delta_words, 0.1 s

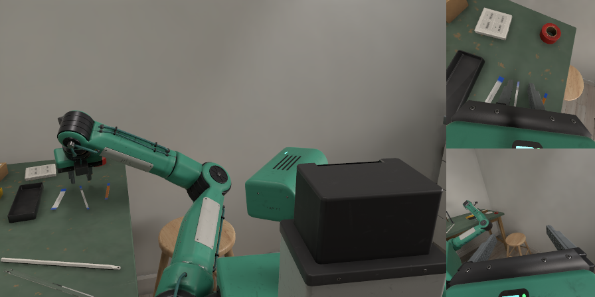R 589 280 990, -84 7 54, 54 -5 84, 110. L -400 452 994, -24 82 52, 90 -2 44, 32. Camera 1271, 0 35 94, 100 1 0

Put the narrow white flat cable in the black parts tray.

R right 0 tipaway 0 L left 1 down 1 close 15
